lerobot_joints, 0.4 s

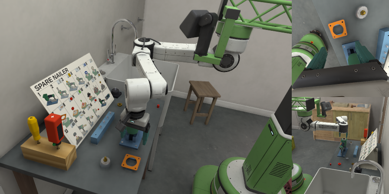R joints -5 87 -95 116 89 -90 -147, 609 381 138, -1 -9 -100, 100 -3 -1, 82. Torso joints 409. Base. Camera 465 900 657, 19 -83 -52, -95 -29 11
{"j1.pos": -4.7, "j2.pos": 87.3, "j3.pos": -95.4, "j4.pos": 116.3, "j5.pos": 88.6, "j6.pos": -90.4, "j7.pos": -146.8, "grip.pos": 87, "t1.pos": 409.1, "forward.pos": 0.0, "left.pos": 0.0, "turn_left.pos": 0.0}

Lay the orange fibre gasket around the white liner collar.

{"j1.pos": -5.3, "j2.pos": 80.6, "j3.pos": -104.0, "j4.pos": 114.6, "j5.pos": 75.4, "j6.pos": -81.7, "j7.pos": -150.8, "grip.pos": 87, "t1.pos": 406.2, "forward.pos": 0.0, "left.pos": 0.0, "turn_left.pos": 0.0}
